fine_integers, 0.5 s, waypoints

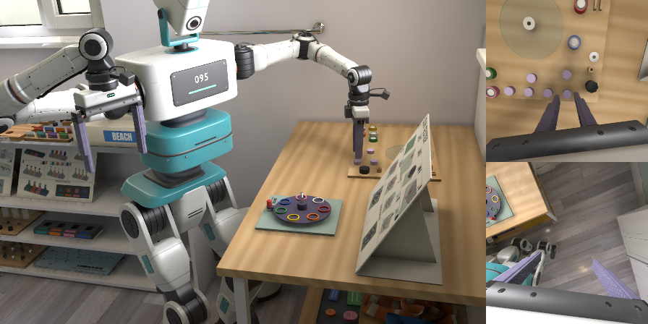R 262 -359 304, 0 0 -100, 0 -100 0, 128. L 340 485 59, -1 0 -100, 69 -73 0, 36. Base. Camera 1286 -889 748, -68 61 -40, 69 72 -7
26161,-35868,30413,-31416,3,-5,12800,33998,48497,5947,-29164,-11635,105,3567,0,0,0

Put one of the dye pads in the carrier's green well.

26172,-35859,30412,-31416,3,-3,12800,33981,48473,2910,-29165,-11638,100,3567,-1,2,1
